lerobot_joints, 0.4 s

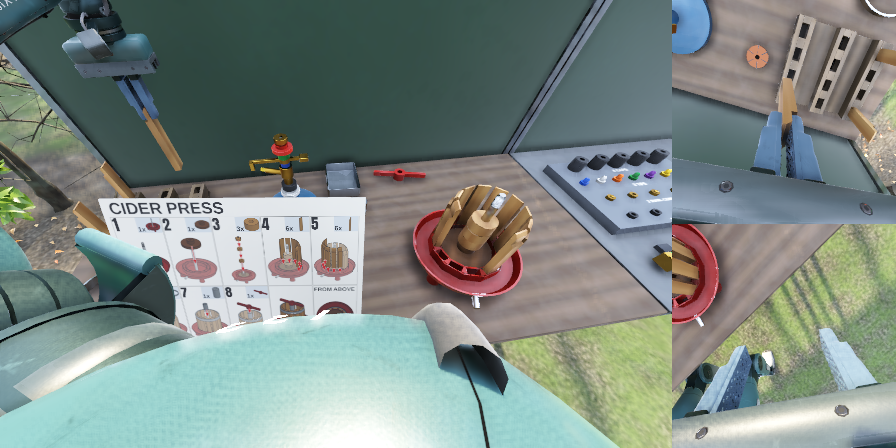R joints 136 93 -108 127 -83 102 34, 338 -391 312, 27 0 -96, 0 -100 0, 66. L joints 125 77 -110 76 -87 105 34, 413 561 300, 0 1 -100, -59 81 1, 7. Torso joints 392. Base. Head 22 50. Camera 101 28 535, 59 24 -77, 37 -93 0
{"right_j1.pos": 136.4, "right_j2.pos": 93.4, "right_j3.pos": -107.6, "right_j4.pos": 126.6, "right_j5.pos": -83.4, "right_j6.pos": 101.7, "right_j7.pos": 34.3, "right_grip.pos": 60, "left_j1.pos": 124.7, "left_j2.pos": 77.4, "left_j3.pos": -110.5, "left_j4.pos": 76.2, "left_j5.pos": -87.0, "left_j6.pos": 104.9, "left_j7.pos": 33.6, "left_grip.pos": 6, "t1.pos": 392.5, "forward.pos": 0.0, "left.pos": 0.0, "turn_left.pos": 0.0, "pan.pos": 21.7, "tilt.pos": 50.4}

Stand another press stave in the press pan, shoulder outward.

{"right_j1.pos": 136.3, "right_j2.pos": 93.4, "right_j3.pos": -107.6, "right_j4.pos": 126.6, "right_j5.pos": -83.5, "right_j6.pos": 101.6, "right_j7.pos": 34.3, "right_grip.pos": 60, "left_j1.pos": 125.5, "left_j2.pos": 66.0, "left_j3.pos": -107.9, "left_j4.pos": 80.3, "left_j5.pos": -78.9, "left_j6.pos": 106.9, "left_j7.pos": 51.0, "left_grip.pos": 0, "t1.pos": 392.7, "forward.pos": 0.1, "left.pos": -0.2, "turn_left.pos": 0.0, "pan.pos": 21.7, "tilt.pos": 50.3}
